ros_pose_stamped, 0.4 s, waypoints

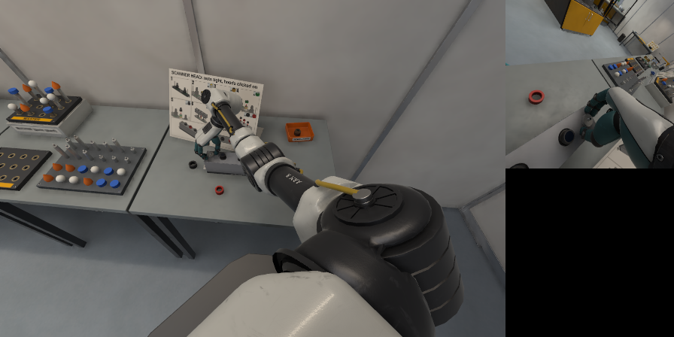R 570 -286 912, -1 0 -100, 29 96 -1, 28, tips 15 25 124, 23 68 125, 6 68 125, -10 40 65, -21 39 59. Base. Head -41 53. Camera 50 -53 1539, 45 -40 -80, -66 -75 0
pose: {position: {x: 0.5700, y: -0.2858, z: 0.9118}, orientation: {x: -0.147, y: -0.989, z: 0.003, w: 0.004}}
gripper: {position: 0.0284}
thumb: {thumb_x: 0.0147, thumb_y: 0.0250, thumb_z: 0.1244}
index: {index_x: 0.0233, index_y: 0.0685, index_z: 0.1249}
middle: {middle_x: 0.0059, middle_y: 0.0682, middle_z: 0.1252}
ring: {ring_x: -0.0096, ring_y: 0.0399, ring_z: 0.0655}
little: {little_x: -0.0214, little_y: 0.0388, little_z: 0.0591}
base: {forward: 0.0000, left: 0.0000, turn_left: 0.000}
head: {pan: -0.719, tilt: 0.921}

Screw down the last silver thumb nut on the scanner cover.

pose: {position: {x: 0.5699, y: -0.2853, z: 0.9121}, orientation: {x: -0.147, y: -0.989, z: 0.003, w: 0.005}}
gripper: {position: 0.0222}
thumb: {thumb_x: 0.0147, thumb_y: 0.0300, thumb_z: 0.1244}
index: {index_x: 0.0233, index_y: 0.0654, index_z: 0.1249}
middle: {middle_x: 0.0060, middle_y: 0.0632, middle_z: 0.1252}
ring: {ring_x: -0.0096, ring_y: 0.0399, ring_z: 0.0656}
little: {little_x: -0.0213, little_y: 0.0388, little_z: 0.0592}
base: {forward: 0.0002, left: -0.0004, turn_left: 0.000}
